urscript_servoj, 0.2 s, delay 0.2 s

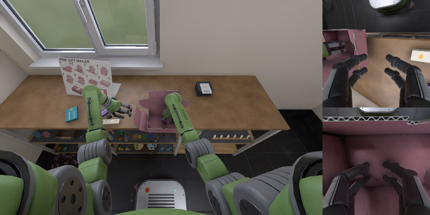R joints -16 7 40 44 36 -107 -40, 546 -55 819, 4 4 -100, 0 100 4, 29, tips 18 -22 146, 18 23 146, -18 23 146, -18 -23 147. L joints 19 0 56 46 77 -132 -56, 540 231 923, 8 -47 -88, 5 88 -47, 42, tips 18 29 147, 18 -29 147, -18 -29 147, -18 29 146. Torso joints 768. Base. Head 0 54. Camera 103 2 1605, 58 0 -81, 0 -100 0
servoj([-0.2777, 0.1240, 0.7037, 0.7629, 0.6292, -1.8720, -0.6950]) # right
rq_move(196) # right
set_thumb([0.018, -0.022, 0.146]) # right
set_index([0.018, 0.023, 0.146]) # right
set_middle([-0.018, 0.023, 0.146]) # right
set_ring([-0.018, -0.023, 0.147]) # right
servoj([0.3293, -0.0014, 0.9692, 0.7999, 1.3439, -2.2978, -0.9799]) # left
rq_move(170) # left
set_thumb([0.018, 0.029, 0.147]) # left
set_index([0.018, -0.029, 0.147]) # left
set_middle([-0.018, -0.029, 0.147]) # left
set_ring([-0.018, 0.029, 0.146]) # left
set_torso([0.768])
set_base([0.000, 0.000, 0.0000])
set_head([0.0009, 0.9490])

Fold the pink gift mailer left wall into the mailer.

servoj([-0.2713, 0.1168, 0.6864, 0.7695, 0.6237, -1.8370, -0.7211]) # right
rq_move(183) # right
set_thumb([0.017, -0.028, 0.149]) # right
servoj([0.3139, -0.0060, 0.9592, 0.8083, 1.3297, -2.2779, -0.9819]) # left
rq_move(168) # left
set_thumb([0.018, 0.029, 0.146]) # left
set_index([0.018, -0.030, 0.147]) # left
set_base([0.000, 0.000, 0.0001])
